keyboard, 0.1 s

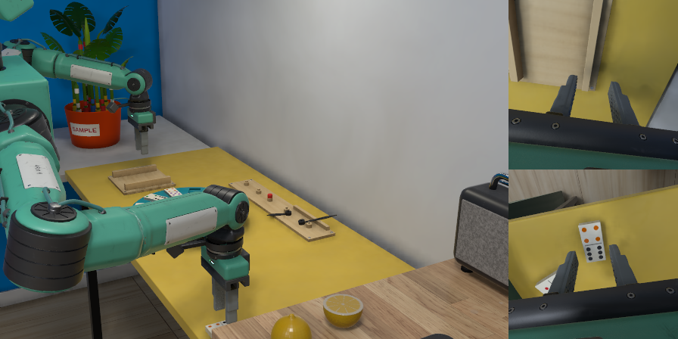R -54 657 1071, 0 100 1, -46 0 89, 42. L -347 616 1940, 0 100 0, -46 0 89, 42. Base. Camera 1461, 0 33 94, 100 0 0

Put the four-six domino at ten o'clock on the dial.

R> a1 f4
